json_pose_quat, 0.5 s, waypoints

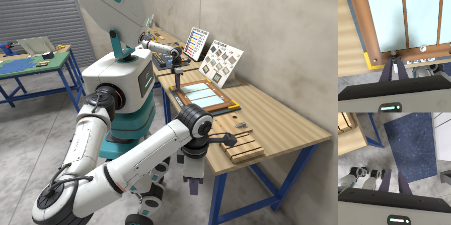R 370 -366 135, 0 0 -100, 0 -100 0, 24. L 210 458 44, -1 0 -100, 44 -90 0, 17. Base. Camera 379 -660 629, -18 79 -58, 98 17 -7
{"right": {"position": [0.370, -0.366, 0.135], "rotation": [0.002, 1.000, -0.002, 0.002], "gripper": 0.024}, "left": {"position": [0.210, 0.458, 0.044], "rotation": [0.000, 0.975, 0.223, -0.004], "gripper": 0.017}, "base": [0.000, 0.000, 0.000]}

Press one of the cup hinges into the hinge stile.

{"left": {"position": [0.209, 0.458, 0.028], "rotation": [0.000, 0.975, 0.223, -0.002], "gripper": 0.000}}
